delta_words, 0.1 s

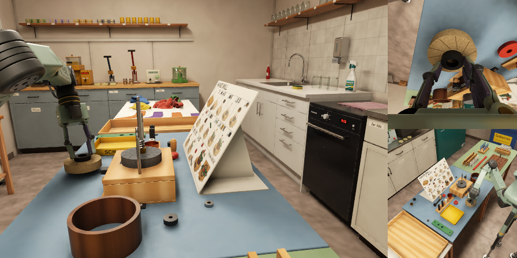R -354 265 785, 27 90 -33, 78 -1 62, 46. Base. Camera 337, 0 25 97, 100 1 0

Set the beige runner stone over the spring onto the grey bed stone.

R right 12 up 57 near 6 ccw 6 close 10 B500500500
